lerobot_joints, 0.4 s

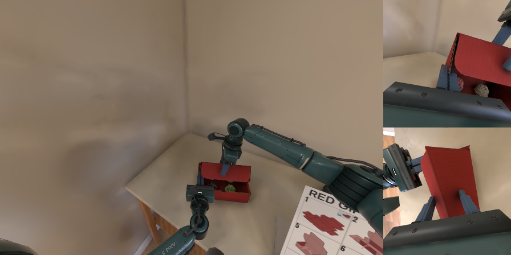R joints 73 21 -76 77 78 -87 -35, 528 -66 947, 0 14 -99, 100 -2 0, 58. L joints 7 3 -46 86 -84 -49 94, 519 30 889, 100 6 1, 6 -100 3, 2. Torso joints 445. Base. Camera 118 13 1395, 84 13 -52, 15 -99 0
{"right_j1.pos": 73.2, "right_j2.pos": 21.3, "right_j3.pos": -76.0, "right_j4.pos": 77.2, "right_j5.pos": 77.9, "right_j6.pos": -87.4, "right_j7.pos": -35.4, "right_grip.pos": 52, "left_j1.pos": 6.9, "left_j2.pos": 3.1, "left_j3.pos": -46.4, "left_j4.pos": 86.4, "left_j5.pos": -84.2, "left_j6.pos": -49.4, "left_j7.pos": 93.5, "left_grip.pos": 2, "t1.pos": 444.5, "forward.pos": 0.0, "left.pos": 0.0, "turn_left.pos": 0.0}

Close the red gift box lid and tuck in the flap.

{"right_j1.pos": 72.9, "right_j2.pos": 21.3, "right_j3.pos": -76.2, "right_j4.pos": 77.0, "right_j5.pos": 77.6, "right_j6.pos": -87.1, "right_j7.pos": -35.5, "right_grip.pos": 51, "left_j1.pos": 7.0, "left_j2.pos": 3.0, "left_j3.pos": -46.5, "left_j4.pos": 86.2, "left_j5.pos": -84.3, "left_j6.pos": -49.3, "left_j7.pos": 93.8, "left_grip.pos": 20, "t1.pos": 444.4, "forward.pos": -0.2, "left.pos": 0.0, "turn_left.pos": 0.0}
